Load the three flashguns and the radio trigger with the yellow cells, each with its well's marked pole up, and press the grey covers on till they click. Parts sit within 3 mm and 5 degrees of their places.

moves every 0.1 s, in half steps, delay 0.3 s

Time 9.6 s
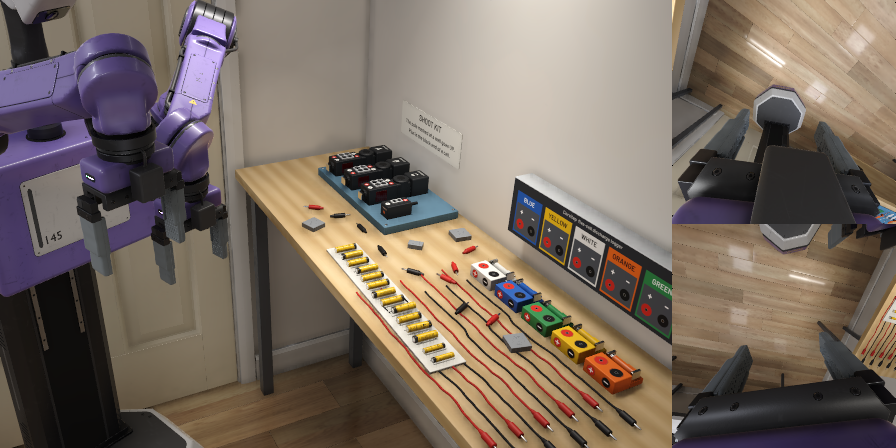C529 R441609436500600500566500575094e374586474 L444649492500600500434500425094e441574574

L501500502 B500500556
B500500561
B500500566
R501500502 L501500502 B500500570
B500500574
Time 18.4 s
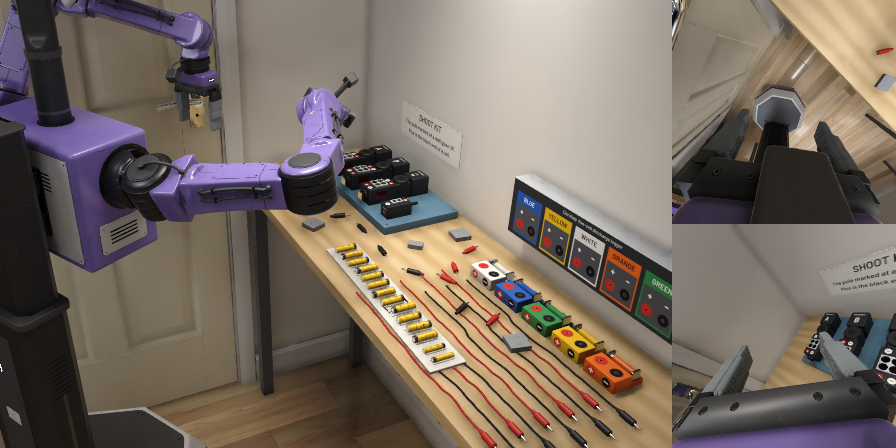C529 R500641656518532593583545468094e488626523 L419649653500600500581500442094e338574643

R540582362449540503500e481520451
R531570365453540503500e482518455
R522560372457538504500e482518457
R515552379461534505500
R510542388465532505500
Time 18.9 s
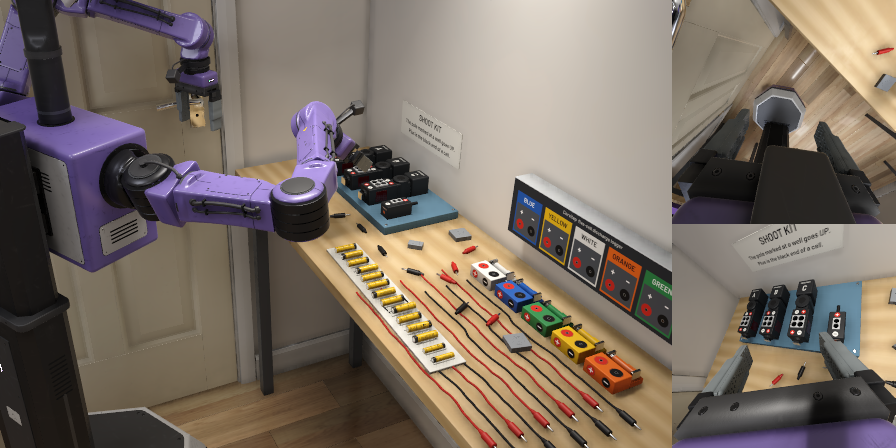C529 R511661630540563567569527433094e485632511 L419649653500600500581500442094e338574643

R506534398469528506500
R500528411473526504500
R499522425477522505500
R497516439481518503500
R499512453485514504500
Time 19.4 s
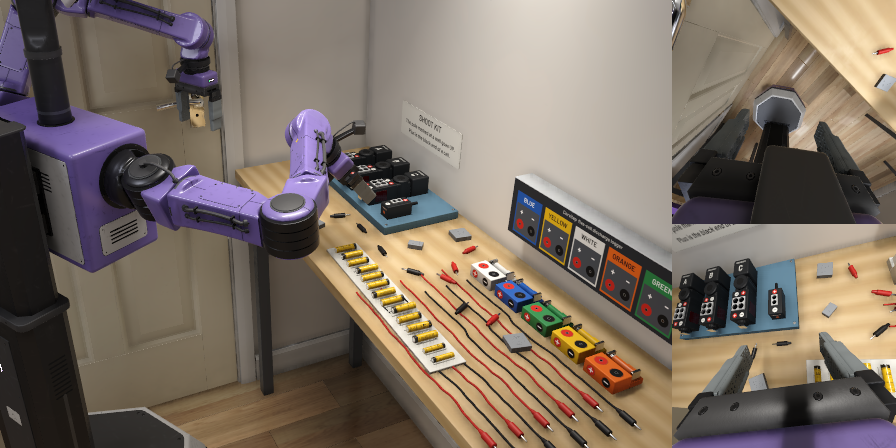C529 R513670608550577540551511415094e481636503 L419649653500600500581500442094e338574643

R499508467490510503500
R499504482
R499502492
hold
hold
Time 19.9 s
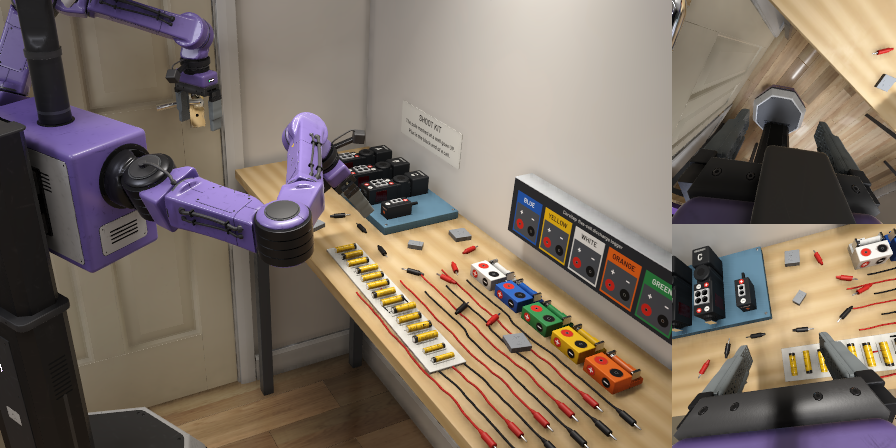C529 R513673597552582526542502409094e479637500 L419649653500600500581500442094e338574643

R500500500495500509464
R500500500489500523460
R500500500482502540460
R498508500476502553468
R496540501471500561500
R496578501471500565500
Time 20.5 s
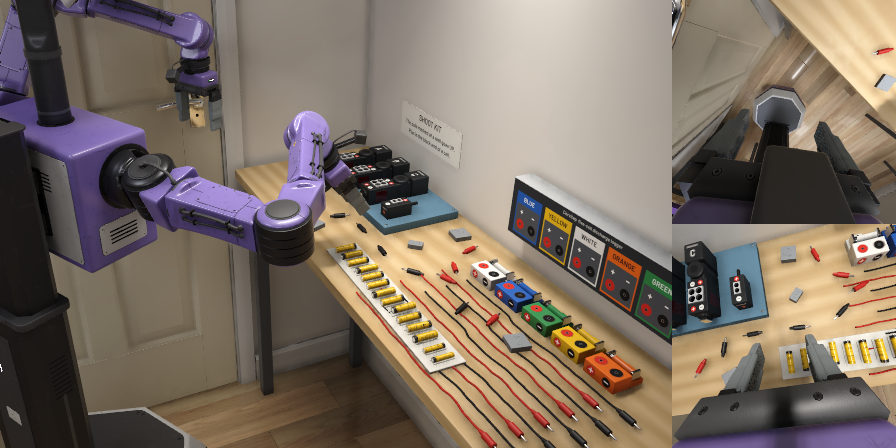C529 R513673596548584523541501409054e480637501 L419649653500600500581500442094e338574643

R496616499474500557500
R498628500479500546500
R498602498486500528500
hold
hold
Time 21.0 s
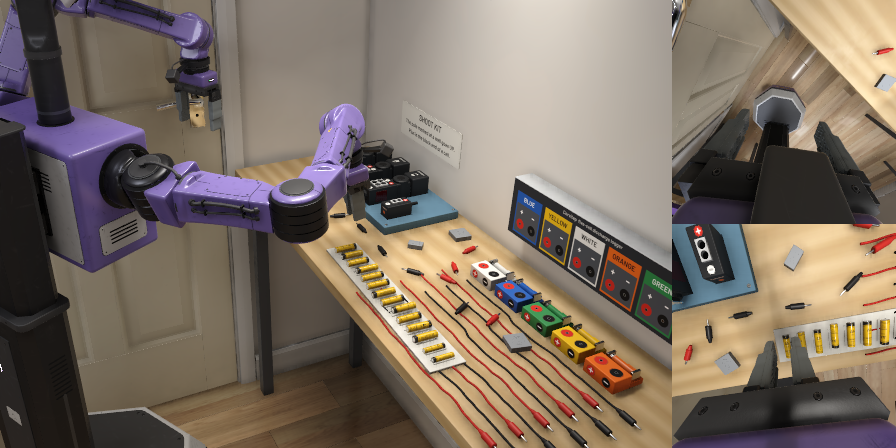C529 R512683596513599506540500408022e485633512 L419649653500600500581500442094e338574643

hold
hold
hold
R500516500
R500528502
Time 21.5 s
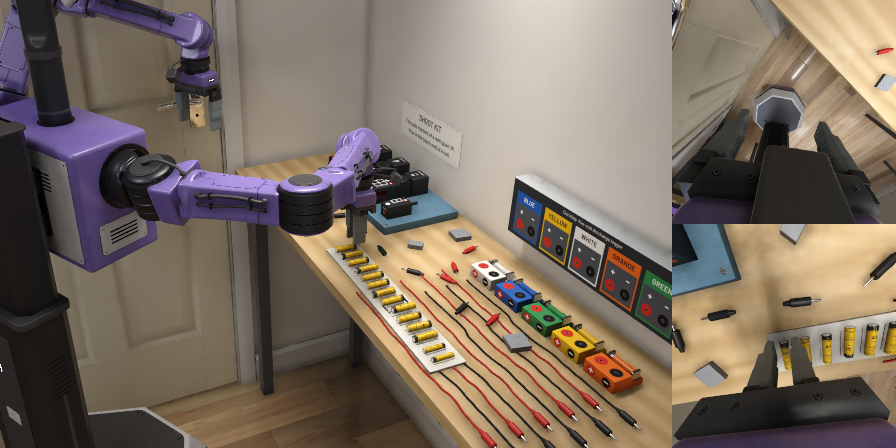C529 R512695596500600500540500408022e487633516 L419649653500600500581500442094e338574643

R500534502
R502528502
R500518500
R500510500500500500478
hold
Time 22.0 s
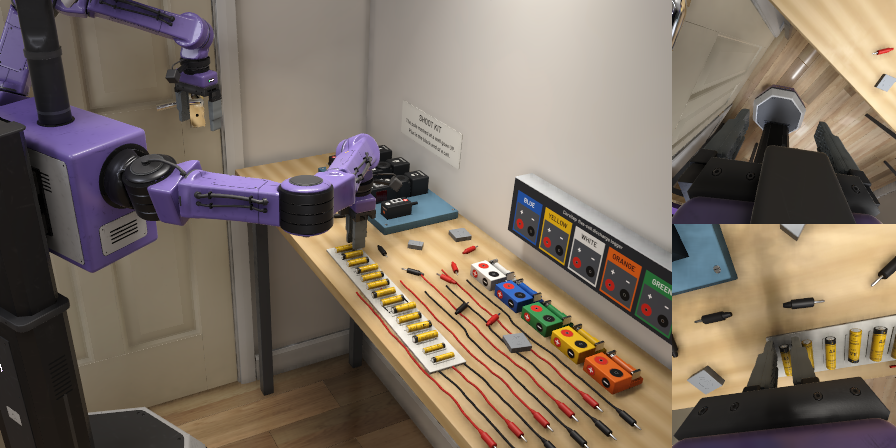C529 R512699596500600500540500408022e487634517 L419649653500600500581500442094e338574643

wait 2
R500500500
R500494500
R500486500502500498500
R497470506505500491500
R496452514511500481500
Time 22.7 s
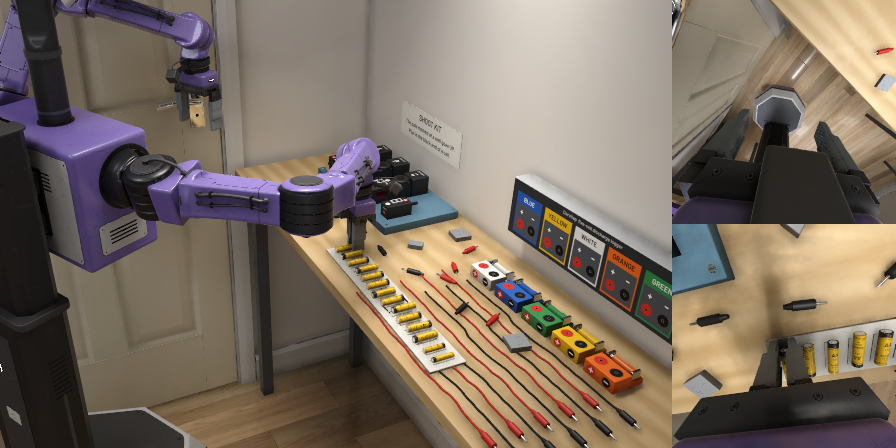C529 R512701596500600500540500408013e487634517 L419649653500600500581500442094e338574643

R492436539517498464500
R490422571523498449500
R490416610529498437500
R492412642532498430500
R495416663534498428500e522474598
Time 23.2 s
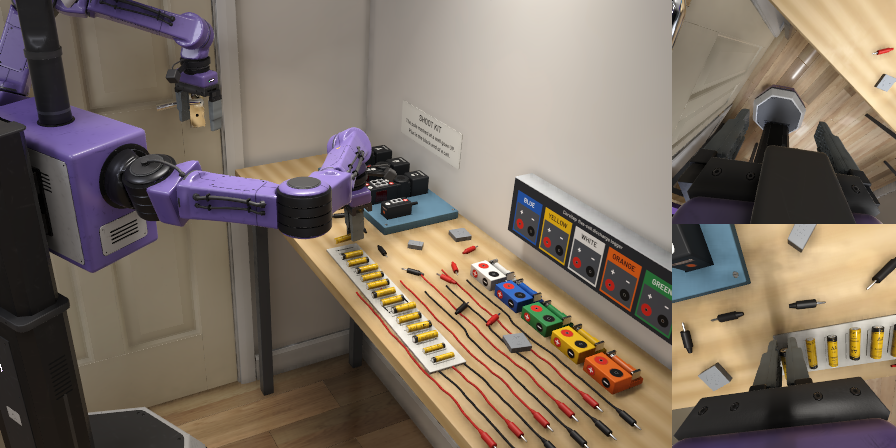C529 R512693599512599506541500409013e487633515 L419649653500600500581500442094e338574643

R498422673534498428500
R499436678534498428500
R497450679534496428500
R495462679534496428500
R495474677532496432500
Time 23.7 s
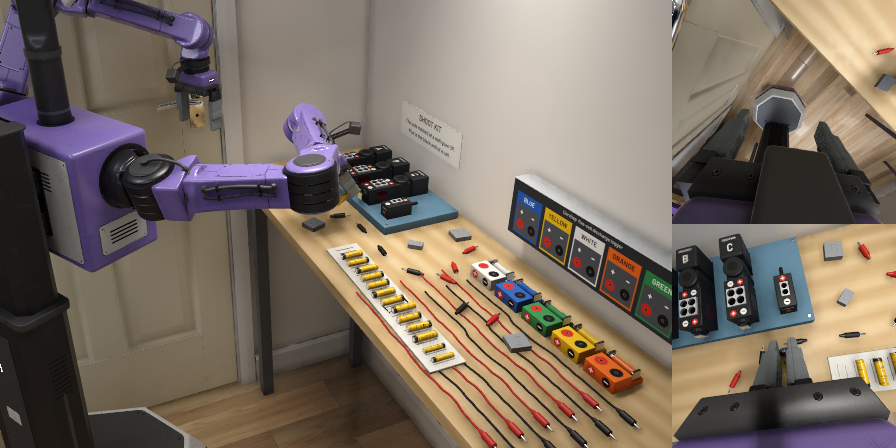C529 R511678627554580525541500409013e490629528 L419649653500600500581500442094e338574643

R499482680526498445500
R503490680520498460500
R507494679511498477500
R512500673
R513508649
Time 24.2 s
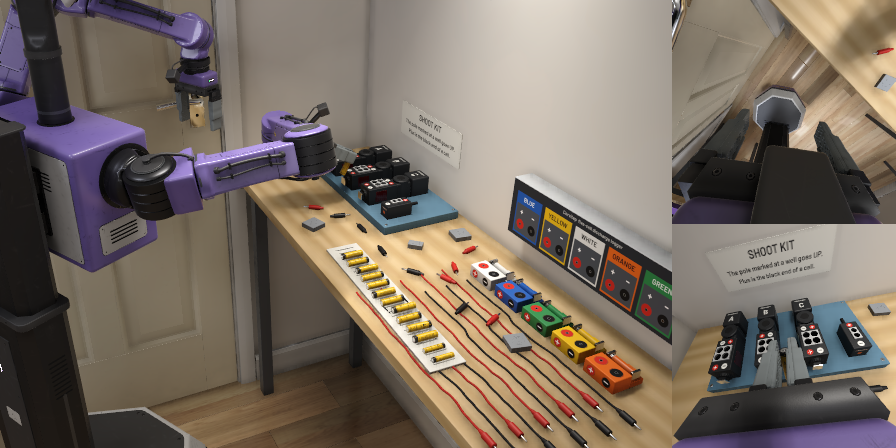C529 R511671662582543538542500409013e488626559 L419649653500600500581500442094e338574643

R511516619
R509518578
R508516544
hold
R505506505
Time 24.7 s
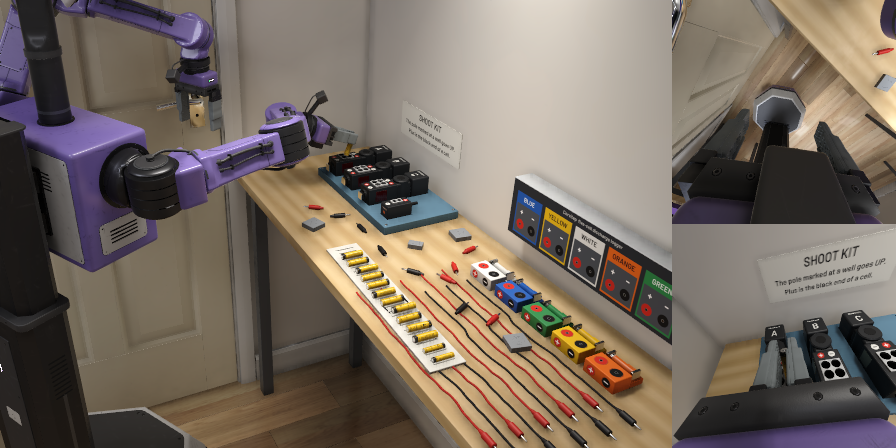C529 R513672692584536540543500410013e474633586 L419649654500600500581500442094e338574643

hold
hold
hold
hold
R502502500500500498500
R504504501
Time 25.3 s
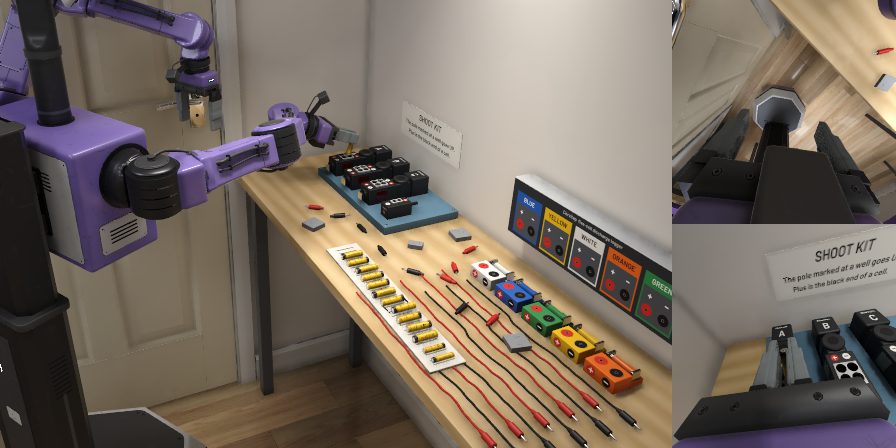C529 R514673696584536540543500410013e469636591 L419649653500600500581500442094e338574643

R504506501
R506506503503500496500
R504504501505500493500
R498502500508500485500
R494500497511500479500
R491500495512500475500
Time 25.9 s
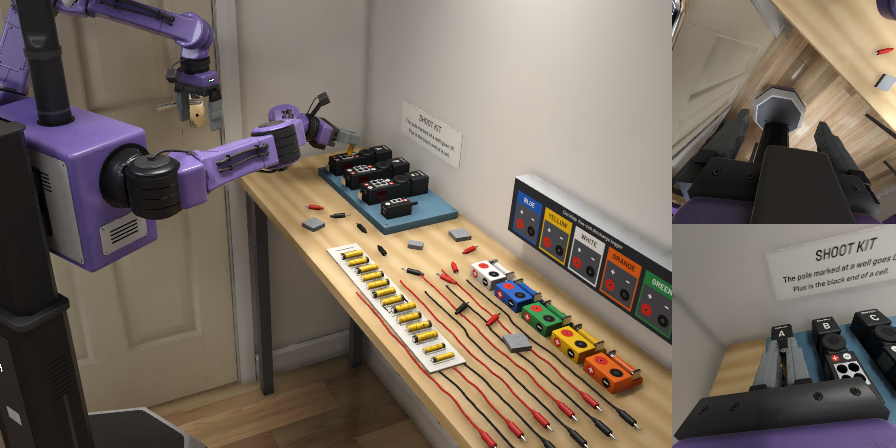C529 R515674696584535540543500410013e469637592 L419649653500600500581500442094e338574643

R489500494512500473500
R489502494512500473500
R491504495512500475500
R490506497509500479500
R490508497509500481500
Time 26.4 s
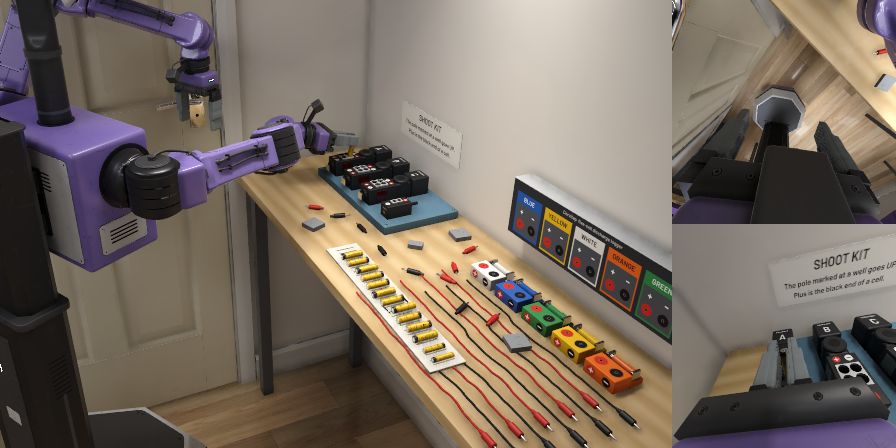C529 R514675695588522542543500410013e469638592 L419649653500600500581500442094e338574643

R492508497506500485500
R494510497506500489500
R496512497503500492500
R498514498503500494500
R498514498
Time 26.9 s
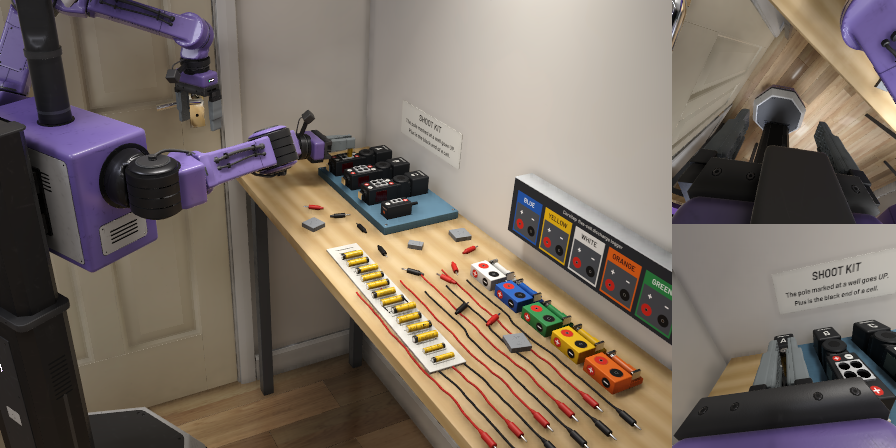C529 R512676695590506543543500410013e467640594 L419649653500600500581500442094e338574643

R498514500503500496500
R498514500
R498514500
R500514500500500498500
R500512500500500498510
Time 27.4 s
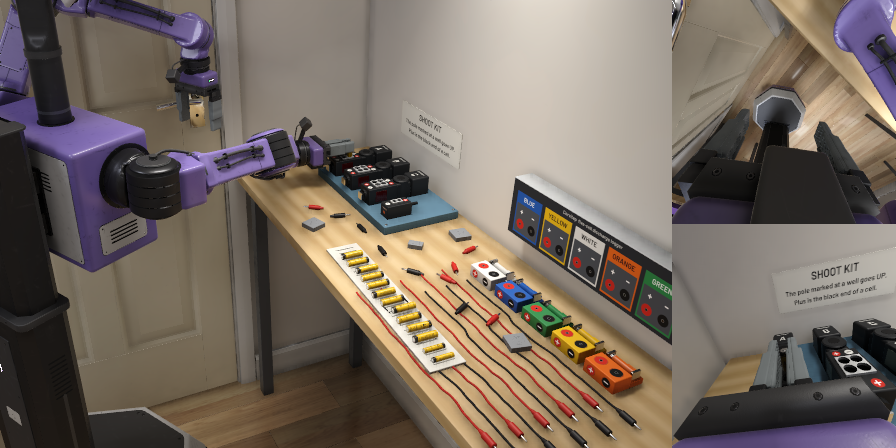C529 R512678694590501543543500410013e466643594 L419649653500600500581500442094e338574643

R500508500500500498509
hold
hold
hold
hold
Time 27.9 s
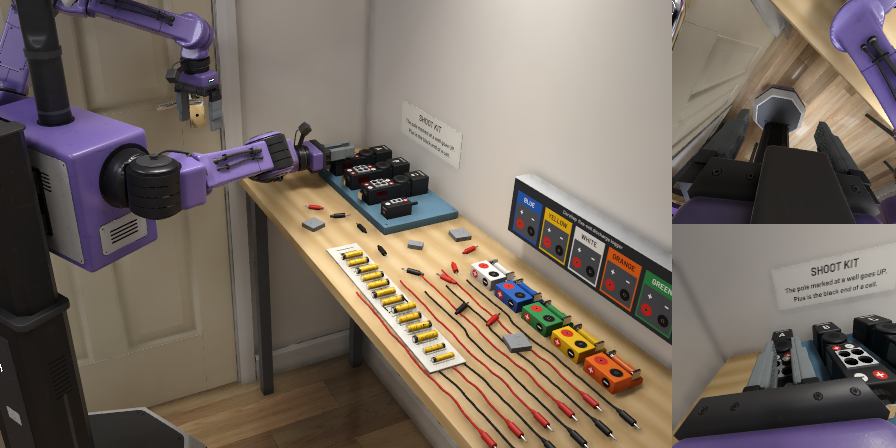C529 R512681694590500543543500410022e465645595 L419649653500600500581500442094e338574643

hold
hold
hold
R499496492499500504500
R501492482497500508500e525484481
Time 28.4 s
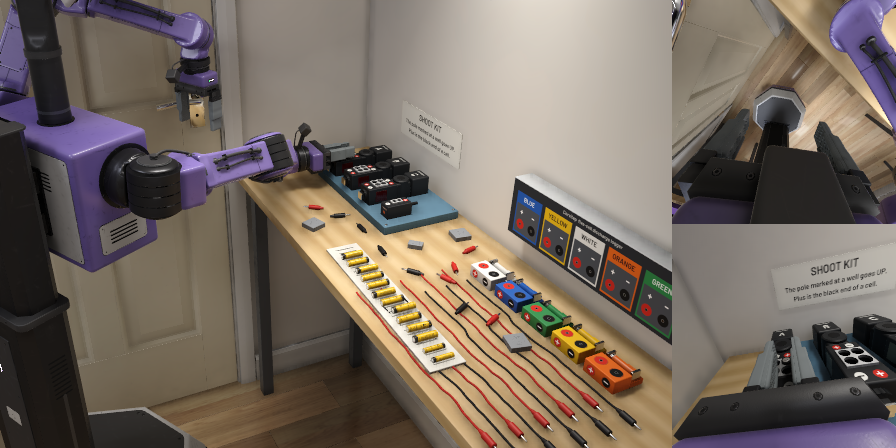C529 R512681694590499543543500410022e465645595 L419649653500600500581500442094e338574643

R505486452491500519500e555460453
R507484420485500532500e580444420 Le500500500
R507486380479502546500e598430381
R504490347474502557500
R500494326471502565500
R496496318468500570500
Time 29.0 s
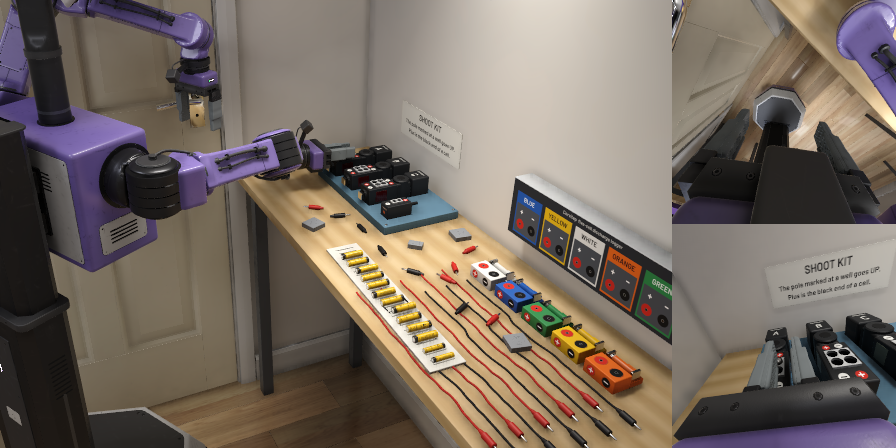C529 R512680689590508543543500410022e471640589 L419649654500600500581500442094e338574643

R494500315468500572500
R494500315468500572500
R494504315468500572500
R494508313466500572500
R494520313466500572500
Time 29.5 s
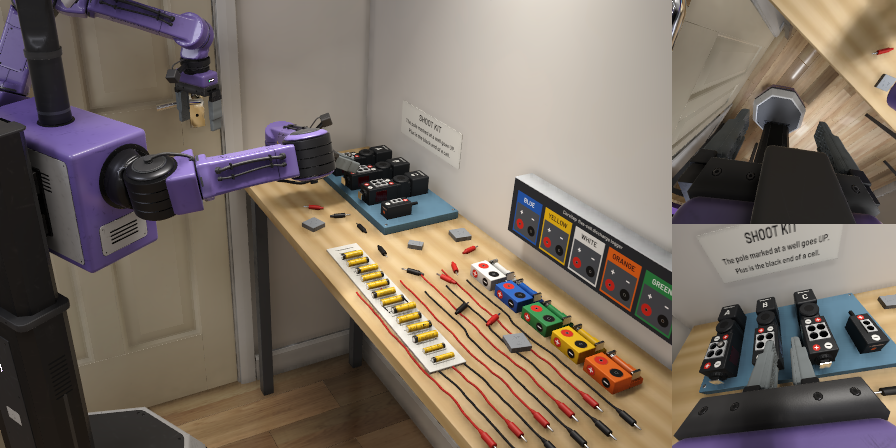C529 R513679657578551537542501409022e488629558 L419649653500600500581500442094e338574643

R494534315466502572500
R500552318468502572500
R507566325468502572500
R514570344471502565500
R521564370474502557500
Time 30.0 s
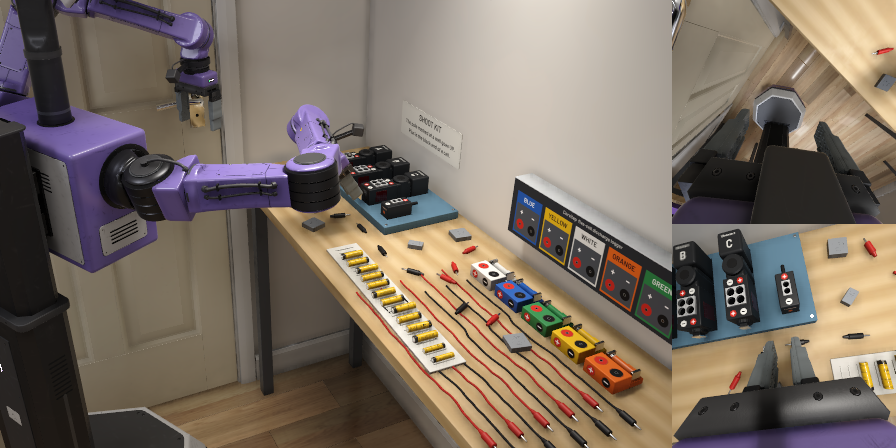C529 R512681621545587521542500409022e489629526 L419649653500600500581500442094e338574643

R519548410482500540500
R514532443488500527500
hold
hold
R501502496
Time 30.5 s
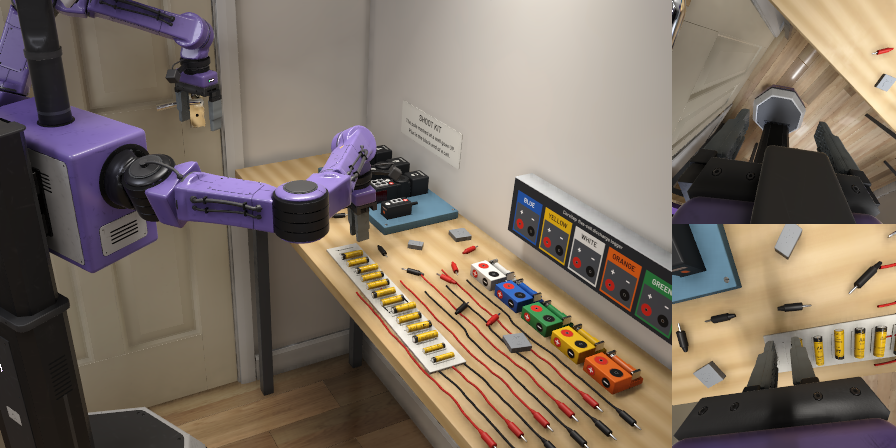C529 R515693592506600503541500409022e485634511 L419649653500600500581500442094e338574643

R500500498
hold
hold
R500514500
R502528500
R502536500
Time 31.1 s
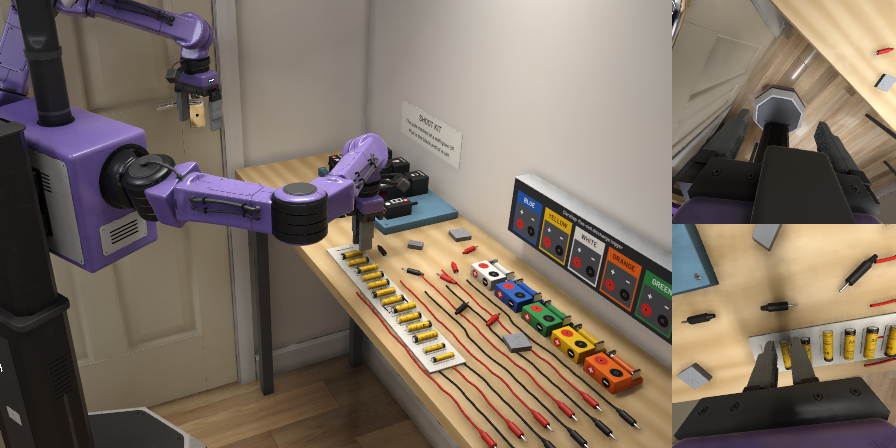C529 R516695589500600500541500409022e485634511 L419649653500600500581500442094e338574643

R500532500
hold
R500510500500500500478
hold
hold
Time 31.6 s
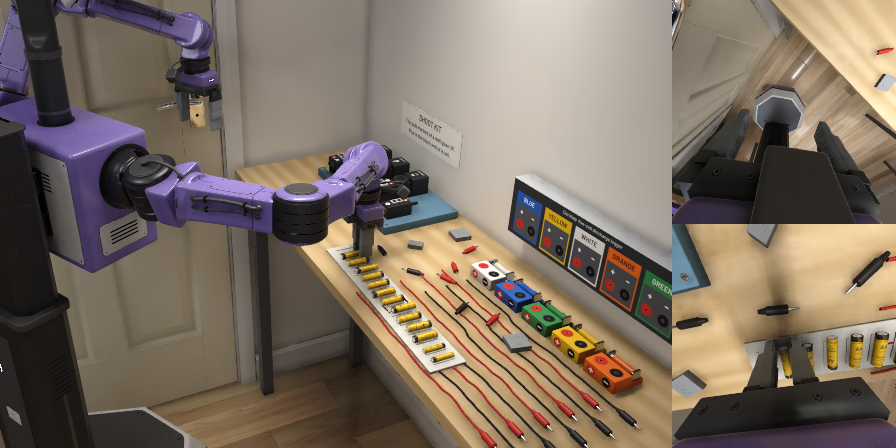C529 R516700589500600500541500409022e485635511 L419649653500600500581500442094e338574643

R500500500
hold
R500496500
R500488500500500498500
R499474504503500492500
R497458510506500485500
R492444531514500470500
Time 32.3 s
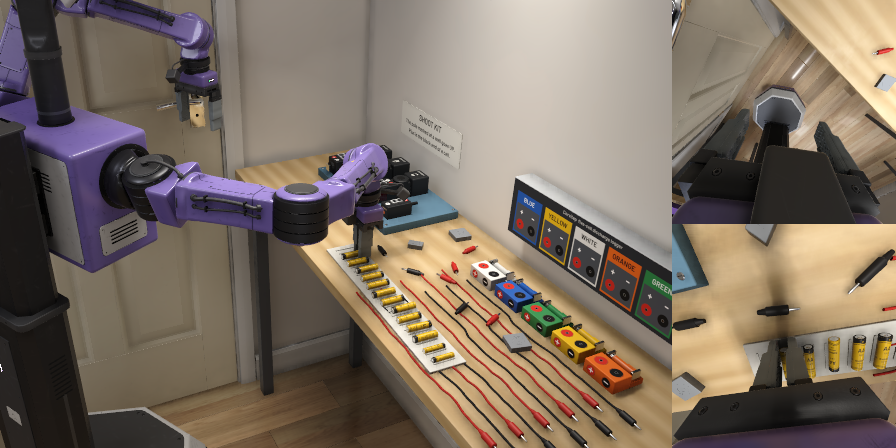C529 R516701589500600500541500409013e485635511 L419649653500600500581500442094e338574643

R488432557520500456500
R487424595526498445500
R486420629529498439500
R488420658529498435500e530474585
R488424672532498434500e531468609
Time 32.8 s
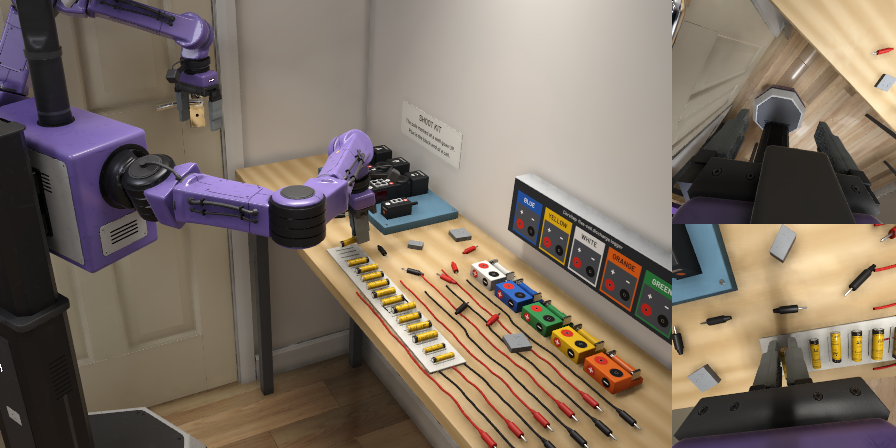C529 R515692594517598508541500409013e484635509 L419649653500600500581500442094e338574643

R489432680532498434500e528466629
R488442682534498434500e520470646
R488454682532498434500
R486466682532498434500
R486476682529498437500
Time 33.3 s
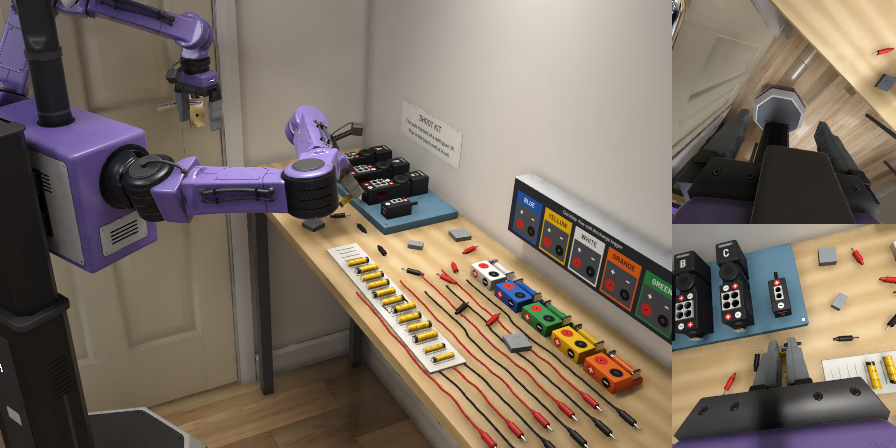C529 R513677624556579525542500409013e489629524 L419649653500600500581500442094e338574643

R488484682526498445500
R492488683520498458500
R498494682514498474500
R503498680
R504504670503498494500
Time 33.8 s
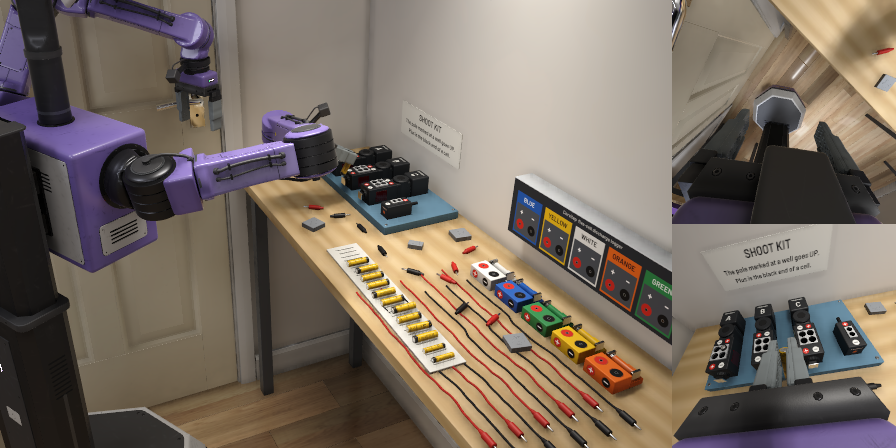C529 R511671660581545537542500409013e488626557 L419649653500600500581500442094e338574643

R504512642
R505516610
R507516568
R507514535
hold
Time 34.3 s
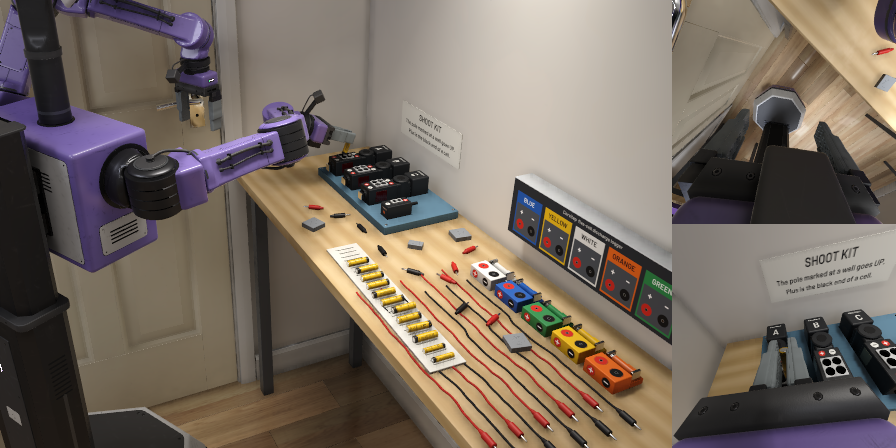C529 R512671693585536540543500410013e473632587 L419649654500600500581500442094e338574643

hold
hold
R502500500
hold
hold
